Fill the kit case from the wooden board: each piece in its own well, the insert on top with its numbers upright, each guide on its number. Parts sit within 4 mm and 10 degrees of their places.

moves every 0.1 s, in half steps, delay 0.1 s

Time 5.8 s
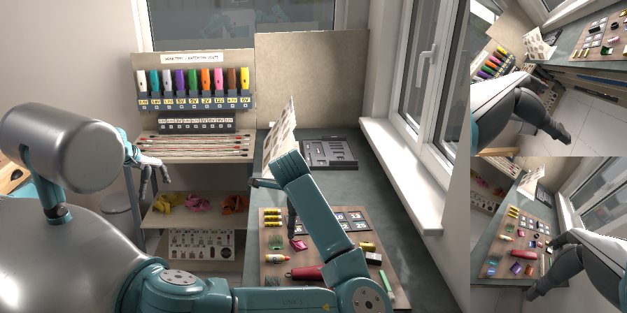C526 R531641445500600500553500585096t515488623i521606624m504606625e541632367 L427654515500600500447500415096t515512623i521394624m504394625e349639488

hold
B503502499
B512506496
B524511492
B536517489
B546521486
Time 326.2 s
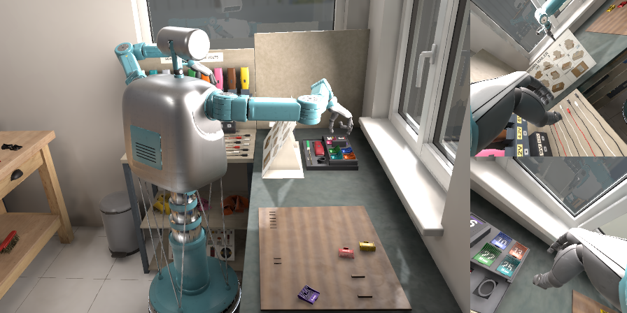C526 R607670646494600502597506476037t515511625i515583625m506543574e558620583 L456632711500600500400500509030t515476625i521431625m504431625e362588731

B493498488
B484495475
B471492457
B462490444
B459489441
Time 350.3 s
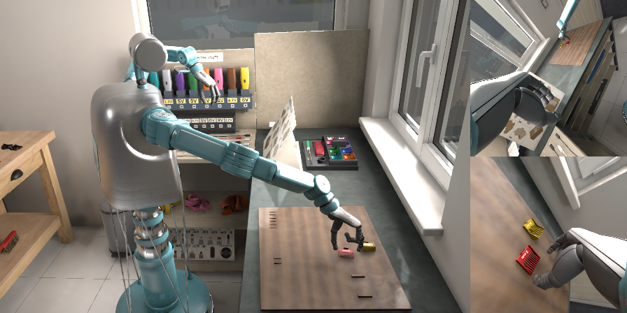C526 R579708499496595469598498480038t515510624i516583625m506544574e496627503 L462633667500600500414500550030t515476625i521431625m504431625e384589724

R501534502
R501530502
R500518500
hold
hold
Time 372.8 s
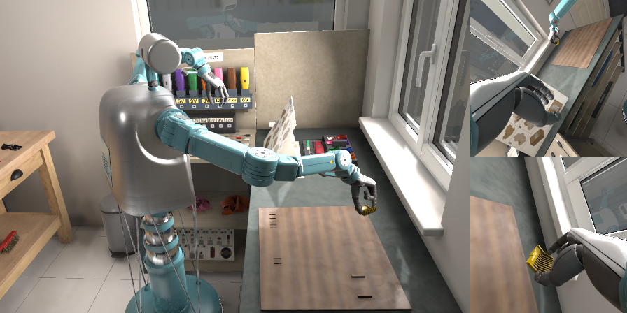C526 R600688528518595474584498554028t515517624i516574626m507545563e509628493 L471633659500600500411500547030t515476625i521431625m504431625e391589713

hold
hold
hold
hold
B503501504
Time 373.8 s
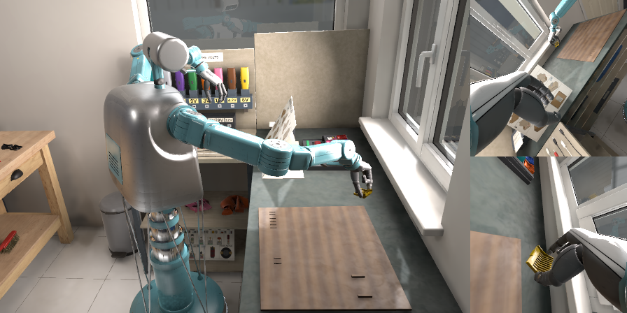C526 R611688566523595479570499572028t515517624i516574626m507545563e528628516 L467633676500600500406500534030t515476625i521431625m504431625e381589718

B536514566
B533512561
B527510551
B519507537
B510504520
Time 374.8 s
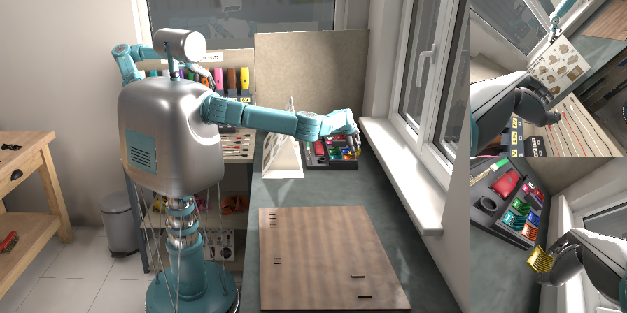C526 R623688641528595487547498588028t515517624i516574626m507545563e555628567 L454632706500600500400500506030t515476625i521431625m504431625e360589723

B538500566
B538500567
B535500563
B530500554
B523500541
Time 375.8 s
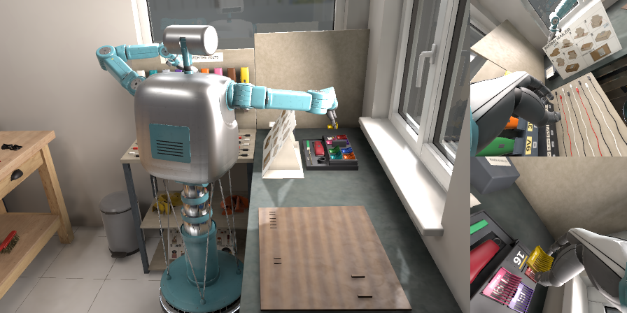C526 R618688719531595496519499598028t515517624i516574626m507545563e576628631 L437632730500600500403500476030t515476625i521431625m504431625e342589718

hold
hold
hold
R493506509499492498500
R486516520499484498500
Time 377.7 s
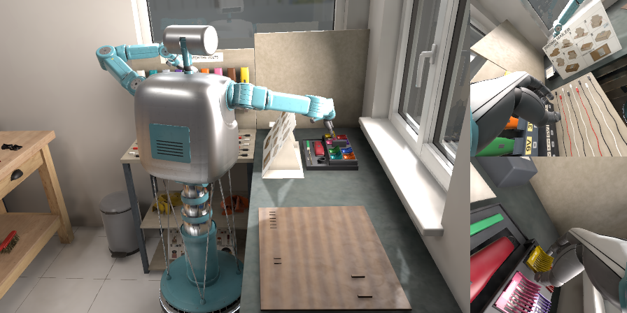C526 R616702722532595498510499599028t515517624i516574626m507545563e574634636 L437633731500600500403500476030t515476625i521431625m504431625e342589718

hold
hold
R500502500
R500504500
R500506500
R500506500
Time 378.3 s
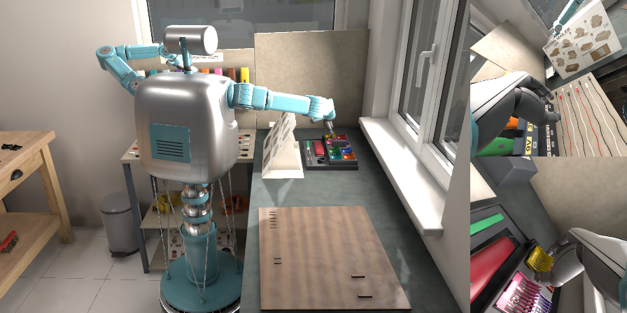C526 R616703722532595498510499599028t515517624i516574626m507545563e574634636 L437633731500600500403500476030t515476625i521431625m504431625e342589718

R500506500
R500506500
R500506500
hold
hold
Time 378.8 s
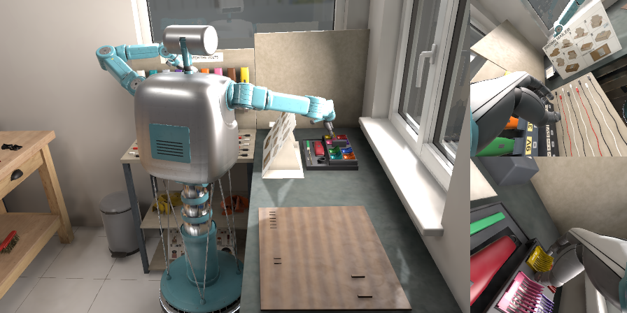C526 R616704722532595498510499599027t515517624i516574626m507545563e574635636 L437633731500600500403500476030t515476625i521431625m504431625e342589718

Rt501506500i500493499
Rt500502500i500498500
R500502500t500499500i500501500
Rt500499500i500501500
Rt500498500i500502500
Rt500498500i500502500
Rt500498500
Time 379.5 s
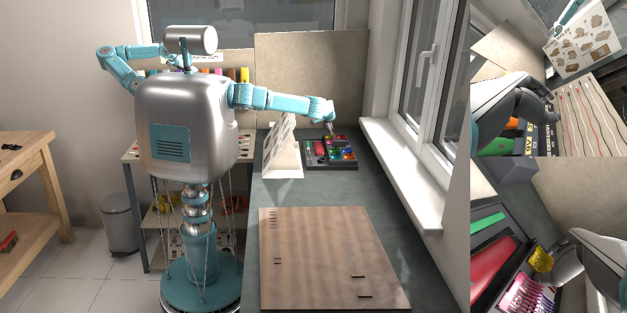C526 R616704722532595498510499599031t515515624i515577626m507545563e574635636 L437633731500600500403500476030t515476625i521431625m504431625e342589718

Rt500499500i500502500m500499503
Rt501500500m500499506
hold
Rm500500506
Rm500500506
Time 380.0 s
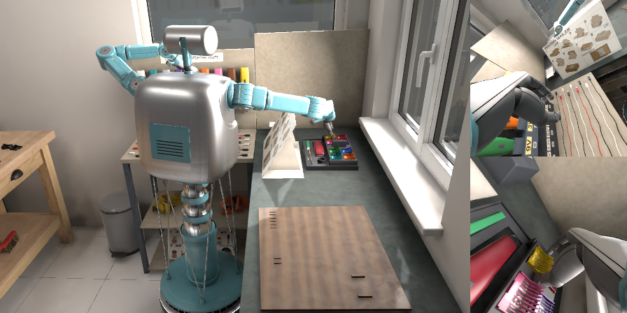C526 R616704722532595498510499599032t515514624i515579626m507543568e574635636 L437633731500600500403500476030t515476625i521431625m504431625e342589718

hold
hold
R500484500
R500468500m500500501
R500460500
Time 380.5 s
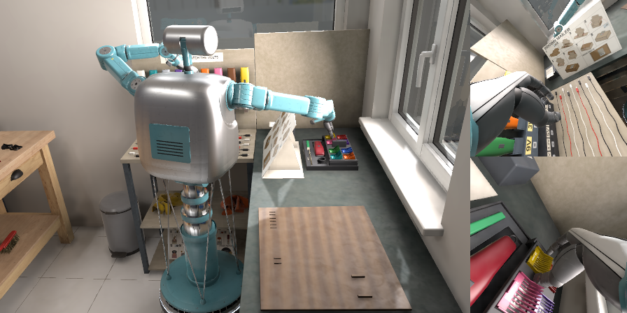C526 R616702722532595498510499599032t515514624i515579626m507543574e574634635 L437633731500600500403500476030t515476625i521431625m504431625e342589718

R499464498
R500478500
hold
hold
hold
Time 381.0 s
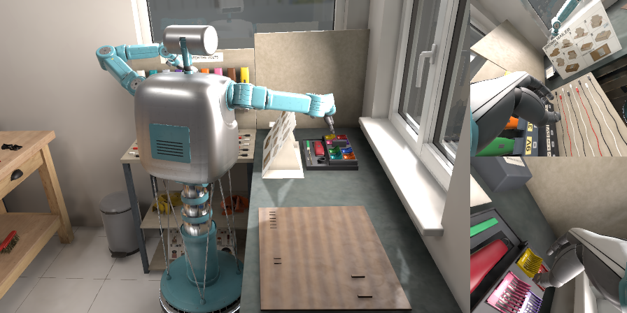C526 R616696722532595498510499599032t515514624i515579626m507543574e575632634 L437633731500600500403500476030t515476625i521431625m504431625e342589718

R502510499501500502500
R501522497
R501528497501498502500
R501528497
R500526500
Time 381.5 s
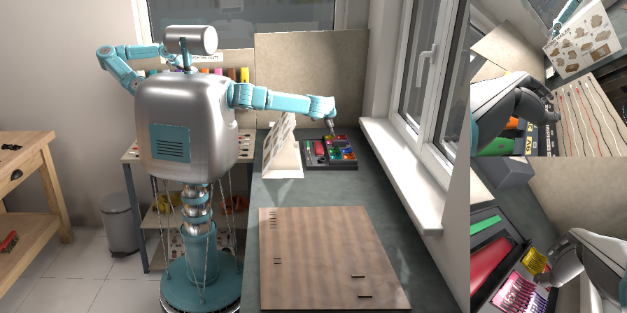C526 R616701721531595499510498600032t515514624i515579626m507543574e574634635 L437633731500600500403500476030t515476625i521431625m504431625e342589718

R500524500
hold
R500504500
hold
Rt500505500i500495500
hold
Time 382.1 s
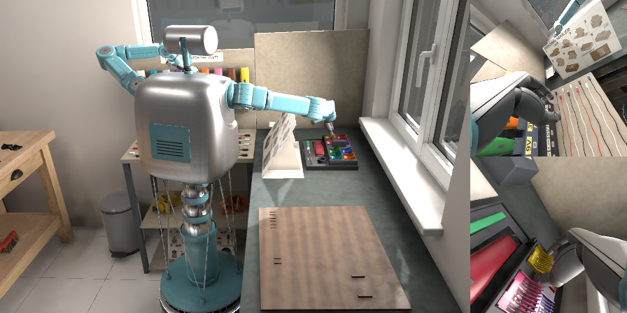C526 R616704722531595499510498600031t515515624i515579626m507543574e573635636 L437633731500600500403500476030t515476625i521431625m504431625e342589718

Ri500494500
Rt500502500i500497500
Rt500505499i500494499m500500497
hold
Rt500507499i501493499m500500497
Rm500500497
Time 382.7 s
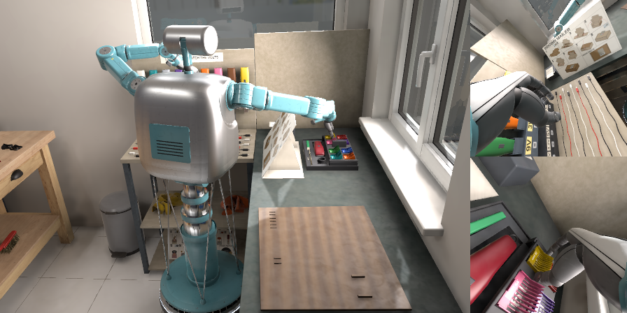C526 R616704722531595498510498600027t515517624i515575626m507543572e574635636 L437633731500600500403500476030t515476625i521431625m504431625e342589718

hold
Rm500500497
hold
hold
R501500502i500494499m500501498
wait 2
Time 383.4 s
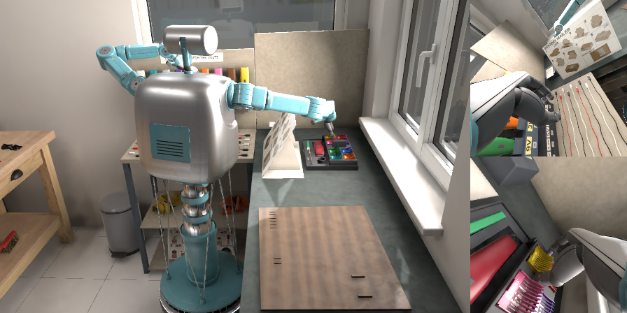C526 R616704722531595498510498600027t515517624i515575626m507544567e573635636 L437633731500600500403500476030t515476625i521431625m504431625e342589718

hold
Rt500503500i500497500
Rt499500500i501500500
Rt500499500i500501500
Rt500498500i500502500
Ri500502500
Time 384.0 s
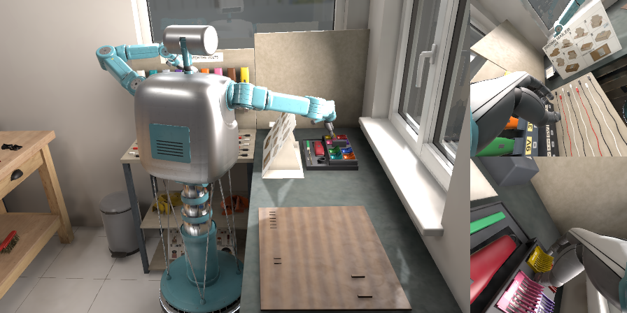C526 R616704722531595499510498600030t515515624i515577626m507545566e573635636 L437633731500600500403500476030t515476625i521431625m504431625e342589718

Rt500498500i500502500
Rt500499500i500502500m500499502
Rm500499505
Rm500499505
hold
hold
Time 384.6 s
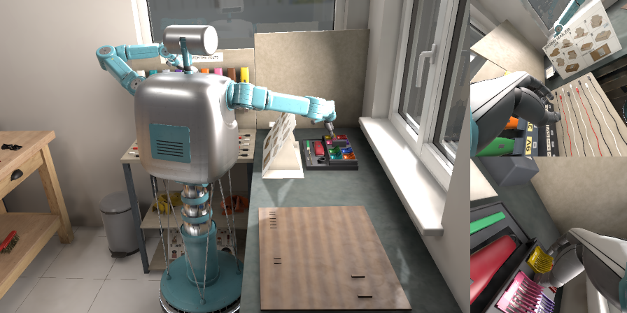C526 R616704722531595499510498600032t515514624i515579626m507543571e573635636 L437633731500600500403500476030t515476625i521431625m504431625e342589718

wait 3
R500484500
R500468500
R500460500m500500501
R500464500m500500502
R500480500
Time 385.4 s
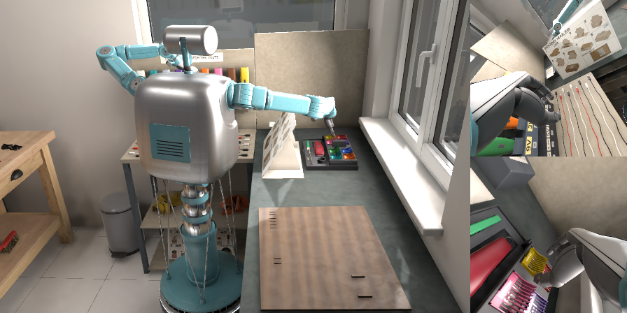C526 R616698722531595499510498600032t515514624i515579626m507543572e574633634 L437632731500600500403500476030t515476625i521431625m504431625e342589718

R500492500t500501500m500500502
hold
hold
hold
R500512500e499498504
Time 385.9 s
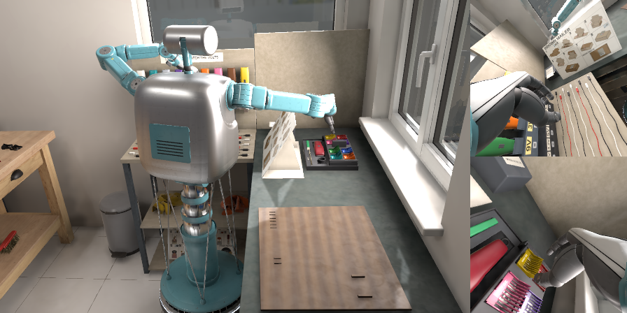C526 R616696722531595498510498600032t515515624i515579626m507543574e575632634 L437633731500600500403500476030t515476625i521431625m504431625e342589718

R501522497
R501528497
R500528500500498500500
R498526501
R498522501
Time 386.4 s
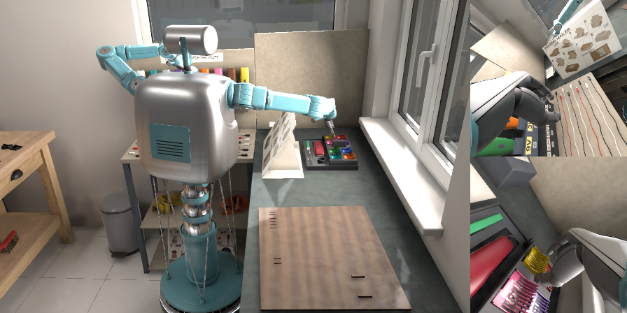C526 R616702722531595499509498600031t515515624i515579626m507543574e574634636 L437633731500600500403500476030t515476625i521431625m504431625e342589718

R500514500
hold
hold
R500500500t500503500i500497500
Rt500505500i500495500
Ri500494500
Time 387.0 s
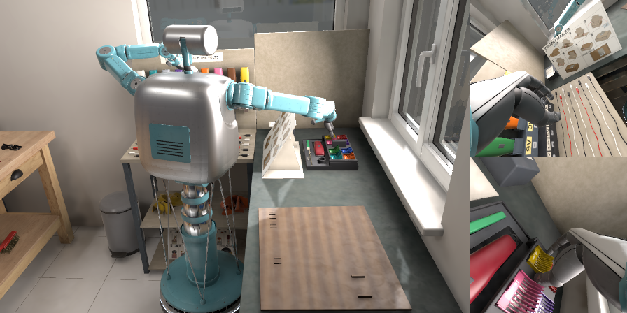C526 R616704722531595499509498600029t515516624i515578626m507543574e574635636 L437633731500600500403500476030t515476625i521431625m504431625e342589718

Rt500501500i500498500
Rt501504499i501495499m500500499
Rt501505499i501494499m500500497
Rt501507499
Rm500500497
Rm500500497
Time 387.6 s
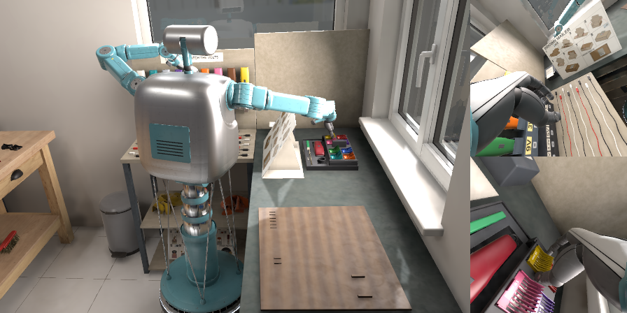C526 R616704722531595499509498600027t515517624i515575625m507543572e574635636 L437633731500600500403500476030t515476625i521431625m504431625e342589718

Rm500500497
hold
Rm500500498
hold
R499500503
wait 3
Rt500503500i500497500
Rt500499500i500499500
Ri500501500
Rt500498500i500502500
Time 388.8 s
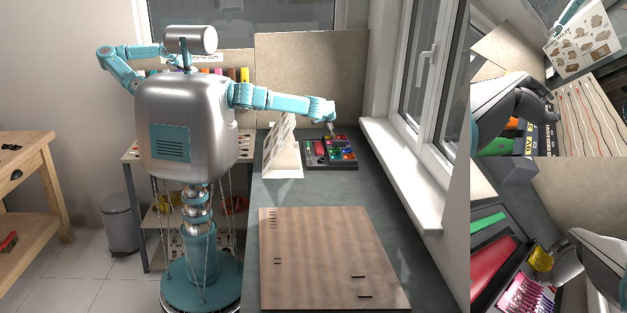C526 R616704722531595499509498600029t515516624i515577626m507543567e573635637 L437633731500600500403500476030t515476625i521431625m504431625e342589718

Rt500498500i500502500
hold
Ri500502500m500500502
Rm500500504
Ri500501500m500500505
Rm500500504
Rm500500503
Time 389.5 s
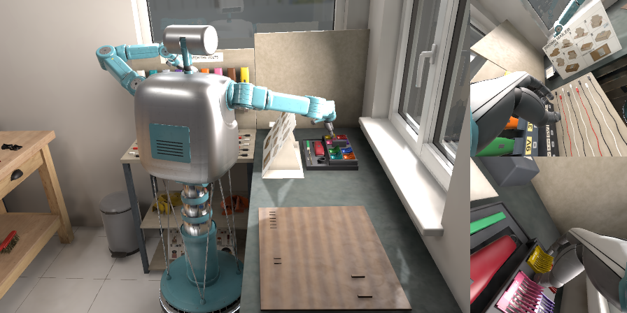C526 R616704722531595499509498600032t515514624i515579626m507543573e573635637 L437633731500600500403500476030t515476625i521431625m504431625e342589718

hold
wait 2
R500484500
R500468500
R500460500500502500500t500501500
R500466500
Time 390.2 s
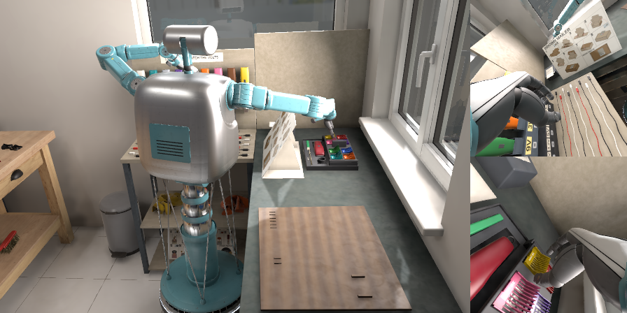C526 R616700722531595499509498600032t515514624i515579626m507543574e574633635 L437633731500600500403500476030t515476625i521431625m504431625e342589718

R500478500
hold
hold
hold
R500516500
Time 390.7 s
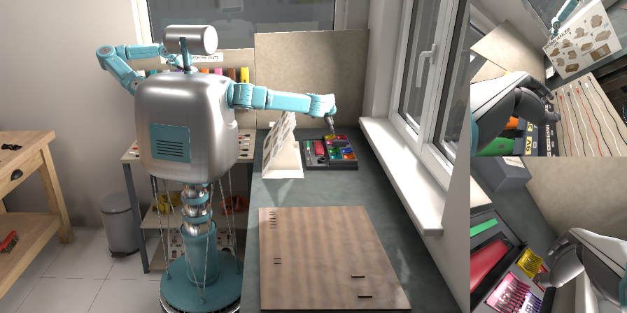C526 R616696722531595499510498600031t515515624i515579626m507543574e575632634 L437633731500600500403500476030t515476625i521431625m504431625e342589718

R500532500
R498538501499502498500
R498534501
R500522500
R500508500
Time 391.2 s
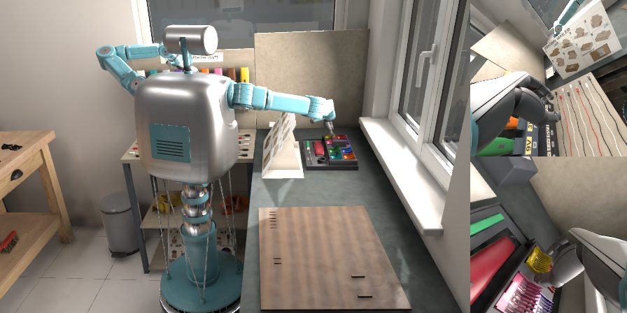C526 R616704722532595498511499599031t515515624i515579626m507543574e573635636 L437633731500600500403500476030t515476625i521431625m504431625e342589718

hold
hold
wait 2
R503498501t500503500i500497500
Rt500505500i500495500
Ri500495500
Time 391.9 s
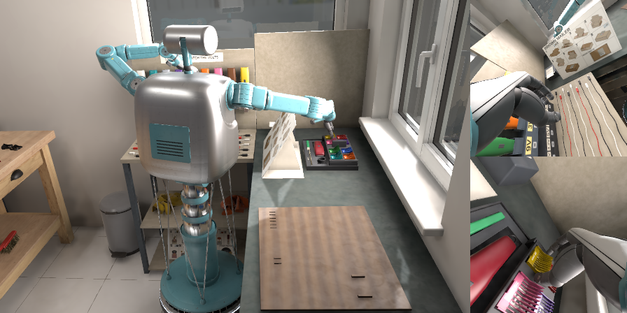C526 R616704722532595498510499599030t515516624i515578626m507543574e573635636 L437633731500600500403500476030t515476625i521431625m504431625e342589718

Rt500501500i500499500
Rt500504499i500495499
Rt501508499i501492499m500500497
hold
Rt500508499i501492499m500500497
Rt500508499m500500497
